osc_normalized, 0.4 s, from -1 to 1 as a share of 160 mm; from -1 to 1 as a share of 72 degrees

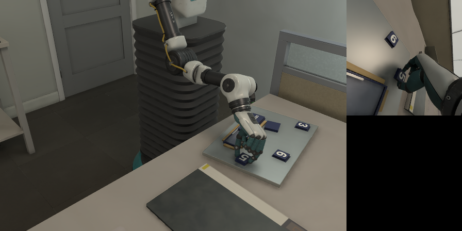R 607 -376 781, 1 -41 -91, 100 1 1, 20, tips 15 20 124, 16 66 125, 6 44 72, -10 40 63, -21 39 57. Base. Camera 1008 -1117 1419, -59 62 -52, 72 69 0

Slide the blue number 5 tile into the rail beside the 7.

[-0.029, 0.023, 0.166, 0.010, -0.002, 0.070, 0.88, 0.000, 0.000, 0.000, 0.000, 0.000, 0.000, 0.000, 0.000, -0.014, 0.000, 0.006, -0.013, 0.003, 0.006, -0.008, 0.000, 0.000, 0.000]
